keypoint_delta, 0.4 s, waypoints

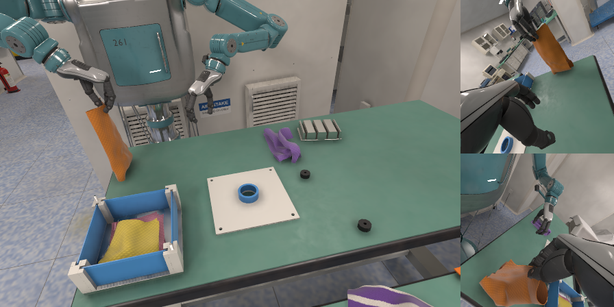R -376 276 662, 0 100 0, 99 0 15, 0, tips 15 39 125, 22 50 126, 5 50 126. L -122 363 748, -6 100 -6, 63 9 77, 63, tips 15 -8 124, 21 -85 125, 4 -86 125. Base. Camera 503, -5 57 82, 100 8 0

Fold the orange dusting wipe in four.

R531518506503500500503500500t503523491i497485494m500493496 L500500500503500503497500497t500500501i500500501m500499500
